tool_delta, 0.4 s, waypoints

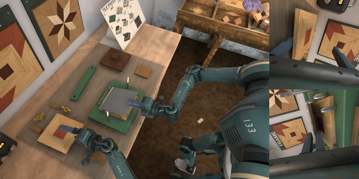R 22 748 437, -87 31 39, 28 95 -12, 9. L -249 768 282, -90 26 35, -25 -96 9, 110. Base. Camera 848, 5 82 57, 100 -6 0

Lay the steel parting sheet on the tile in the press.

R500510508500500500520 L500501504499500500450 B499500500
